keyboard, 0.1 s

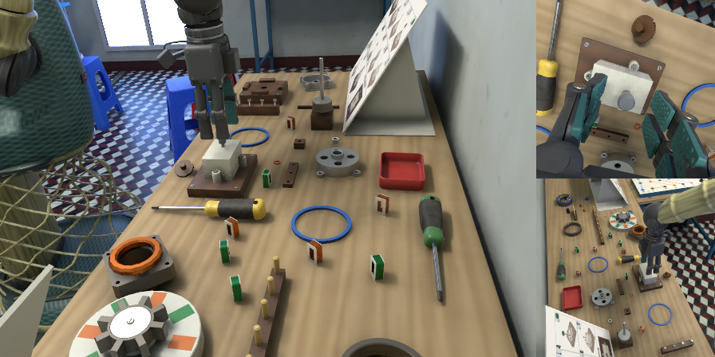R -114 312 740, 1 100 0, 19 0 98, 53. Camera 423, -4 51 86, 100 8 0

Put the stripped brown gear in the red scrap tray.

> a4 r3 q4 l2 z8
